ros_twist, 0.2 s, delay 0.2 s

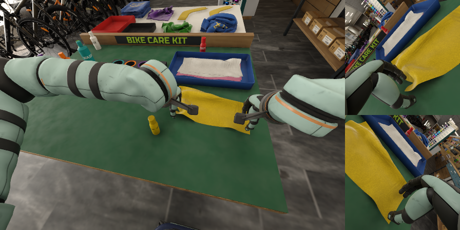R 532 -116 27, 0 0 -100, 100 -1 0, 43, tips 13 12 105, 18 67 106, 4 68 105. L 540 98 27, 0 0 -100, -100 0 0, 37, tips 13 -15 104, 18 -65 105, 3 -64 105. Base. Camera 272 21 359, 58 20 -79, 21 -97 -9

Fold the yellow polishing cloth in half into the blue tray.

right_twist: {linear: {x: 0.001, y: -0.002, z: -0.022}, angular: {x: 0.00, y: 0.00, z: 0.00}}
right_gripper: {position: 0.044}
right_thumb: {thumb_x: 0.000, thumb_y: 0.000, thumb_z: 0.000}
right_index: {index_x: 0.000, index_y: 0.000, index_z: 0.000}
right_middle: {middle_x: 0.000, middle_y: 0.000, middle_z: 0.000}
left_twist: {linear: {x: 0.001, y: -0.001, z: -0.028}, angular: {x: 0.00, y: 0.00, z: 0.00}}
left_gripper: {position: 0.031}
left_thumb: {thumb_x: 0.000, thumb_y: 0.005, thumb_z: 0.002}
left_index: {index_x: 0.000, index_y: 0.003, index_z: -0.001}
left_middle: {middle_x: 0.000, middle_y: 0.000, middle_z: 0.000}
cmd_vel: {linear: {x: 0.000, y: 0.000}, angular: {z: 0.00}}
